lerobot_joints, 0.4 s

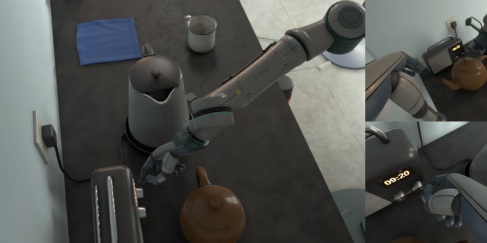R joints 88 2 71 36 81 52 -98, 760 39 69, 12 67 -73, 70 -58 -41, 0, tips 33 78 94, 29 108 116, 5 29 74, -8 26 69, -19 28 64. L joints 164 -12 -30 128 -92 55 66, 518 273 240, 26 -28 -92, -96 0 -27, 93, tips 15 10 122, 21 -103 119, 4 -105 123, -13 -106 119, -28 -102 98. Torso joints 695. Camera 754 466 935, -5 -58 -82, -100 8 0
{"right_j1.pos": 88.3, "right_j2.pos": 1.7, "right_j3.pos": 70.7, "right_j4.pos": 35.5, "right_j5.pos": 81.3, "right_j6.pos": 52.4, "right_j7.pos": -97.8, "right_grip.pos": 0, "right_thumb_x.pos": 33.0, "right_thumb_y.pos": 78.1, "right_thumb_z.pos": 94.3, "right_index_x.pos": 29.3, "right_index_y.pos": 108.0, "right_index_z.pos": 116.5, "right_middle_x.pos": 5.4, "right_middle_y.pos": 29.1, "right_middle_z.pos": 73.9, "right_ring_x.pos": -8.0, "right_ring_y.pos": 25.9, "right_ring_z.pos": 69.3, "right_little_x.pos": -18.8, "right_little_y.pos": 28.4, "right_little_z.pos": 63.6, "left_j1.pos": 164.0, "left_j2.pos": -12.1, "left_j3.pos": -30.5, "left_j4.pos": 127.6, "left_j5.pos": -91.7, "left_j6.pos": 55.2, "left_j7.pos": 66.0, "left_grip.pos": 100, "left_thumb_x.pos": 15.0, "left_thumb_y.pos": 9.7, "left_thumb_z.pos": 122.0, "left_index_x.pos": 21.3, "left_index_y.pos": -103.4, "left_index_z.pos": 119.1, "left_middle_x.pos": 4.0, "left_middle_y.pos": -104.9, "left_middle_z.pos": 122.9, "left_ring_x.pos": -12.6, "left_ring_y.pos": -105.6, "left_ring_z.pos": 119.4, "left_little_x.pos": -28.3, "left_little_y.pos": -101.5, "left_little_z.pos": 98.4, "t1.pos": 695.0}

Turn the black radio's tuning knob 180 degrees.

{"right_j1.pos": 89.6, "right_j2.pos": 2.1, "right_j3.pos": 70.7, "right_j4.pos": 36.8, "right_j5.pos": 81.2, "right_j6.pos": 53.4, "right_j7.pos": -97.3, "right_grip.pos": 0, "right_thumb_x.pos": 32.9, "right_thumb_y.pos": 78.0, "right_thumb_z.pos": 94.3, "right_index_x.pos": 28.8, "right_index_y.pos": 110.4, "right_index_z.pos": 115.9, "right_middle_x.pos": 5.4, "right_middle_y.pos": 28.9, "right_middle_z.pos": 74.5, "right_ring_x.pos": -8.2, "right_ring_y.pos": 25.6, "right_ring_z.pos": 69.0, "right_little_x.pos": -18.2, "right_little_y.pos": 28.5, "right_little_z.pos": 63.8, "left_j1.pos": 164.1, "left_j2.pos": -12.1, "left_j3.pos": -30.5, "left_j4.pos": 127.7, "left_j5.pos": -91.7, "left_j6.pos": 55.2, "left_j7.pos": 66.0, "left_grip.pos": 100, "left_thumb_x.pos": 15.0, "left_thumb_y.pos": 9.7, "left_thumb_z.pos": 122.0, "left_index_x.pos": 21.3, "left_index_y.pos": -103.4, "left_index_z.pos": 119.1, "left_middle_x.pos": 4.0, "left_middle_y.pos": -104.9, "left_middle_z.pos": 122.9, "left_ring_x.pos": -12.6, "left_ring_y.pos": -105.6, "left_ring_z.pos": 119.4, "left_little_x.pos": -28.3, "left_little_y.pos": -101.5, "left_little_z.pos": 98.4, "t1.pos": 695.1}
